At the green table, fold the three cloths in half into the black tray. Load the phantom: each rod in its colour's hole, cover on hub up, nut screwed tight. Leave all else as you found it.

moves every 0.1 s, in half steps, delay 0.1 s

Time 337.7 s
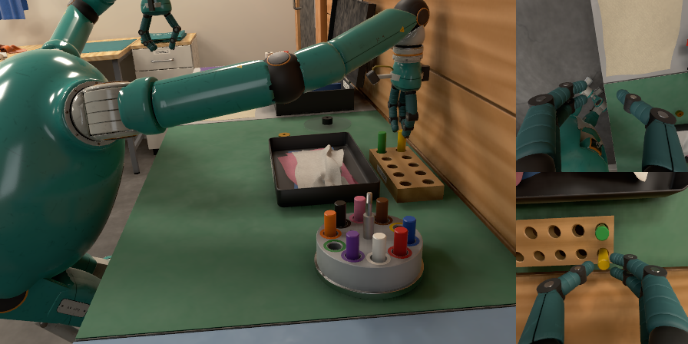C524 R574586489500600500495500600022t500480646i512519646m488519646e508549462 L424549607500600501599500483042t500530646i512471647m488471646e361523632

R500512500
R500508498
R500504498
R500502500
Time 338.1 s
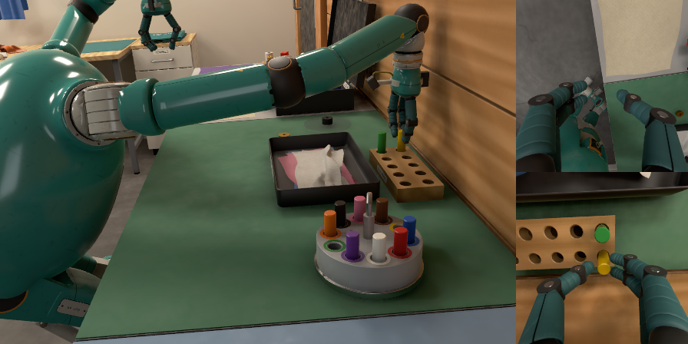C524 R574588489500600500495500600022t500480646i512519646m488519646e508550461 L424549607500600501599500483042t500530646i512471647m488471646e361523632

hold
hold
Rt500505500i500496500m500497500
Rt500506500m500496500
Ri500495500
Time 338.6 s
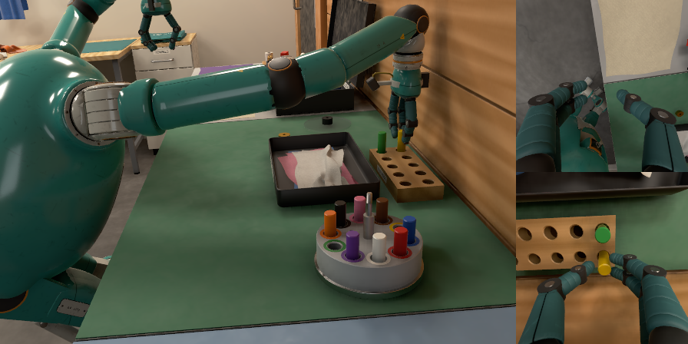C524 R574589489500600500495500600017t500483646i512517646m488517646e508550461 L424549607500600501599500483042t500530646i512471647m488471646e361523632

Rt500506500i500495500m500496500
Rt500506500i500495500m500496500
Rt500501500i500499500m500496501
Rt500502499i500499499m500499500
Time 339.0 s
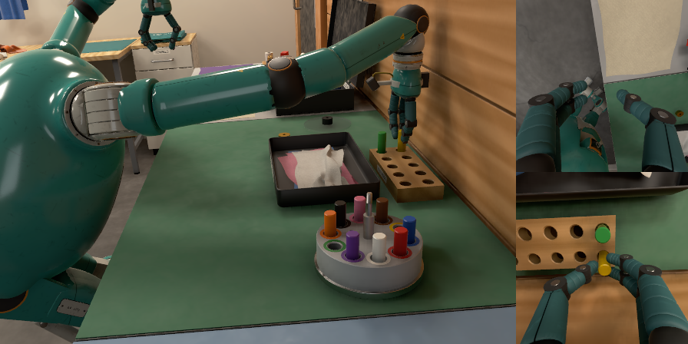C524 R574588489500600500495500600010t500487646i512514647m488514647e508550461 L424549607500600501599500483042t500530646i512471647m488471646e361523632

Rt500507497i500495498m500496498
Rt500512495i500491497m500494497
Rt500511495i500492497
Rt500510496
